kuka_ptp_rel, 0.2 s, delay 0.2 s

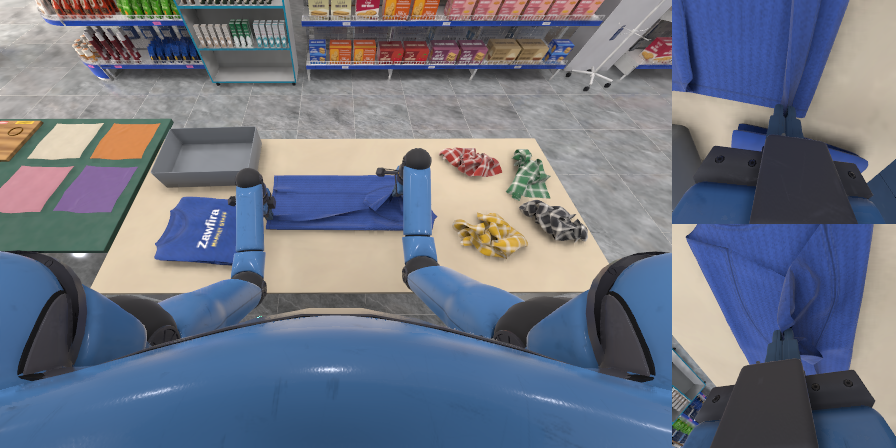R joints 2 21 90 0 -99 88, 606 -232 107, 22 0 -98, -98 0 -22, 4. L joints 6 15 90 0 -103 -95, 534 263 54, 4 1 -100, -100 -1 -4, 5. Torso joints 704. Base. Head 0 62. Camera 95 0 810, 47 0 -88, 0 -100 0

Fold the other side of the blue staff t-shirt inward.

R: PTP_REL {A1 -0.12, A2 4.44, A3 -10.46, A4 -0.14, A5 3.91, A6 0.22}
R: GRIP(0.0)
L: PTP_REL {A1 -0.10, A2 1.36, A3 -3.20, A4 -0.04, A5 1.32, A6 0.12}
L: GRIP(3.5)
